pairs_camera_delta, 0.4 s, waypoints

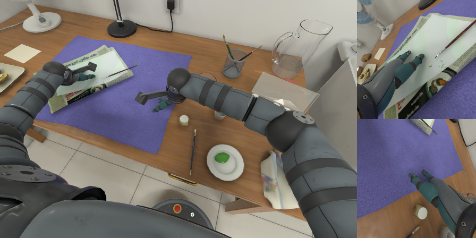R -21 -2 596, 14 75 65, -35 -58 74, 48, tips 69 88 87, 35 146 93, 8 156 99, -23 148 93, -49 124 82. L -415 -126 715, -3 54 84, 41 77 -48, 49, tips 69 -88 87, 34 -147 92, 4 -157 97, -23 -148 93, -49 -124 82. Camera 1280, 0 -53 -85

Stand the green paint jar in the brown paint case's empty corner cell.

R: position x=+19 y=+12 z=-2 rotation rx=-1.9 ry=+2.5 rz=+1.8 grip=-2 thumb thumb_x=+0 thumb_y=-1 thumb_z=+0 index index_x=+0 index_y=-1 index_z=+1 middle middle_x=-5 middle_y=-4 middle_z=+3 ring ring_x=+0 ring_y=+1 ring_z=-1 little little_x=+0 little_y=+0 little_z=+0 | L: position x=+30 y=+8 z=-4 rotation rx=-0.7 ry=-0.2 rz=-1.2 grip=-1 thumb thumb_x=-1 thumb_y=+0 thumb_z=+0 index index_x=+1 index_y=+0 index_z=+0 middle middle_x=+4 middle_y=+2 middle_z=+0 ring ring_x=+0 ring_y=+0 ring_z=+0 little little_x=+0 little_y=+0 little_z=+0
